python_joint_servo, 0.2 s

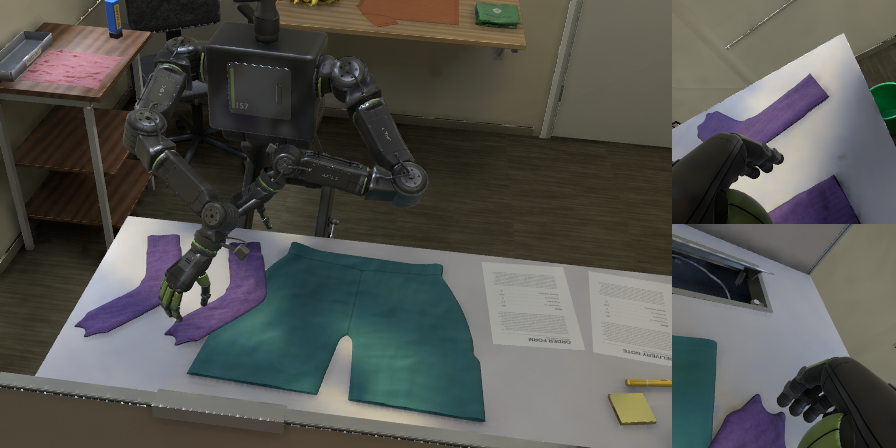R joints 84 1 -107 59 -124 79 -76, 614 -24 807, 0 0 -100, 80 -60 0, 54, tips 15 12 125, 21 81 125, 4 81 125, -12 82 122, -27 84 109. L joints 52 39 -74 131 51 -67 20, 320 19 825, -1 1 -100, -40 92 2, 96, tips 15 12 123, 21 -106 124, 4 -106 125, -13 -107 122, -28 -104 102. Torso joints 368. Base. Camera 1849 489 2027, -79 -12 -60, -18 98 4
right.servo_j([1.472, 0.012, -1.863, 1.026, -2.158, 1.376, -1.318])
right.gripper.move(0.054)
right.move_thumb(0.015, 0.012, 0.125)
right.move_index(0.021, 0.081, 0.125)
right.move_middle(0.004, 0.081, 0.125)
right.move_ring(-0.012, 0.082, 0.122)
right.move_little(-0.027, 0.084, 0.109)
left.servo_j([0.913, 0.677, -1.286, 2.286, 0.883, -1.178, 0.341])
left.gripper.move(0.096)
left.move_thumb(0.015, 0.012, 0.123)
left.move_index(0.021, -0.106, 0.124)
left.move_middle(0.004, -0.106, 0.125)
left.move_ring(-0.013, -0.107, 0.122)
left.move_little(-0.028, -0.104, 0.102)
torso.move(0.368)
base.move(0.000, 0.000, 0.000)

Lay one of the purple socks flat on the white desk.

right.servo_j([1.474, 0.013, -1.862, 1.028, -2.157, 1.378, -1.318])
right.move_thumb(0.014, 0.012, 0.124)
left.servo_j([0.928, 0.656, -1.320, 2.296, 0.868, -1.168, 0.338])
torso.move(0.367)
